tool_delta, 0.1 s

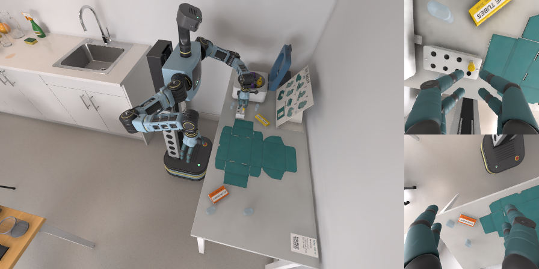R -52 823 544, 0 100 0, 56 0 83, 112, tips 19 -66 131, 19 66 131, -19 66 131, -19 -66 131. L 278 976 1028, 0 100 0, -2 0 -100, 25, tips 19 20 131, 19 -21 132, -19 -20 131, -19 20 131. Base. Camera 1094, -1 79 61, 100 1 0

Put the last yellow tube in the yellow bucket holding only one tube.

R500500500t500500500i500500500m500500500r500500500 L501500518500500500501t500500500i500500500m500501500r500499500 B500500500
